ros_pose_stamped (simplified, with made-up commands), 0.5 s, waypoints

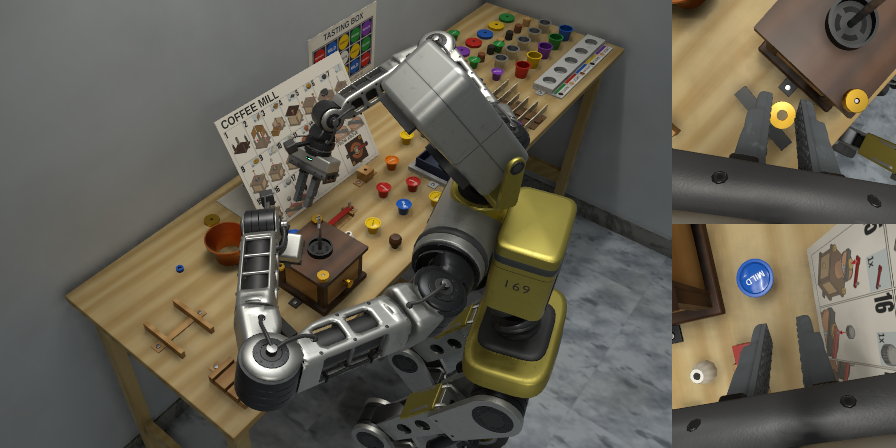R 462 -132 85, 12 43 -89, 96 -26 0, 22. L 378 133 171, 12 -44 -89, -97 -26 -1, 21. Base. Camera -89 894 1140, 30 -65 -70, -91 -41 0
right_pose: {position: {x: 0.4622, y: -0.1323, z: 0.0846}, orientation: {x: -0.773, y: -0.591, z: -0.183, w: 0.141}}
right_gripper: {position: 0.0218}
left_pose: {position: {x: 0.3781, y: 0.1332, z: 0.1709}, orientation: {x: 0.772, y: -0.592, z: 0.187, w: 0.139}}
left_gripper: {position: 0.0206}
base: {forward: 0.0000, left: 0.0000, turn_left: 0.000}

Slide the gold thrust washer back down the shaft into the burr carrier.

right_pose: {position: {x: 0.4623, y: -0.1323, z: 0.0847}, orientation: {x: -0.773, y: -0.591, z: -0.183, w: 0.141}}
right_gripper: {position: 0.0224}
left_pose: {position: {x: 0.3444, y: 0.0402, z: 0.2294}, orientation: {x: 0.771, y: -0.592, z: 0.186, w: 0.140}}
left_gripper: {position: 0.0173}
